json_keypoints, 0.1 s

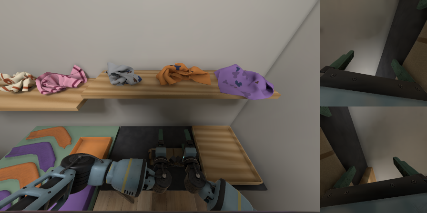R 490 -139 81, 99 -1 -14, 14 -1 99, 109. L 491 -2 82, 99 1 -14, -14 1 -99, 109. Base. Head 0 42. Camera 165 0 621, 74 0 -67, 0 -100 0
{"right": {"points": [370.8, -138.4, 98.5, 480.2, -138.7, 17.2, 498.8, -139.9, 145.3]}, "left": {"points": [371.7, -3.0, 98.0, 481.9, -1.6, 17.7, 499.4, -2.5, 145.6]}, "base": [0.0, 0.0, 0.000], "head": [0.001, 0.733]}

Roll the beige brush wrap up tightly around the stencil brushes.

{"right": {"points": [376.8, -138.5, 97.7, 486.1, -138.7, 16.0, 504.9, -139.9, 144.6]}, "left": {"points": [376.8, -2.9, 97.1, 486.7, -1.5, 16.5, 504.5, -2.6, 144.9]}}
